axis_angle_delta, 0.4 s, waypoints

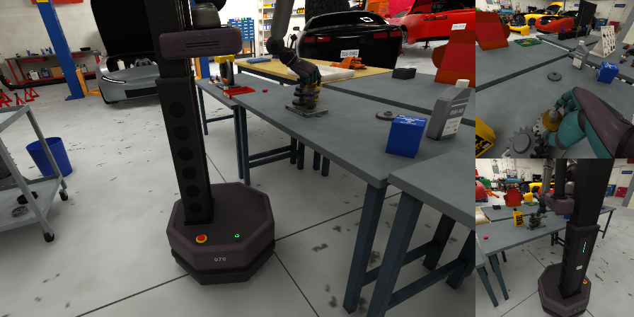R 464 151 808, 34 39 -85, 75 -66 0, 31, tips 15 15 124, 15 77 126, 7 45 64, -10 43 56, -22 42 51. Base. Camera 113 -984 1059, 0 88 -47, 100 -3 -7

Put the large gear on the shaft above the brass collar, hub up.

position: 0.0 0.0 7.8; gripper: 3.5; thumb: 0.0 -0.2 0.0; index: 0.0 0.4 0.0; middle: 0.0 -0.2 0.9; ring: 0.0 -0.2 0.7; little: 0.1 -0.2 0.8
